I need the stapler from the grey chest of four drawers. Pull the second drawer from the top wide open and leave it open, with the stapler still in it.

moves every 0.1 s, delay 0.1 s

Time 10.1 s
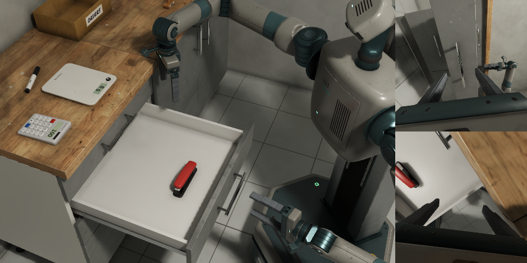C546 R471785580500600500463500593128e525729645 L544825477422509562492400504082e665806386

hold
hold
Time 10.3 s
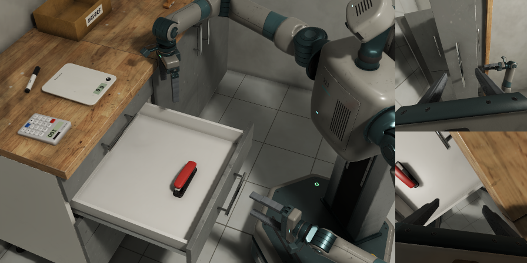C546 R471785580500600500463500593128e525729645 L544825477422509562492400504082e665806386

done
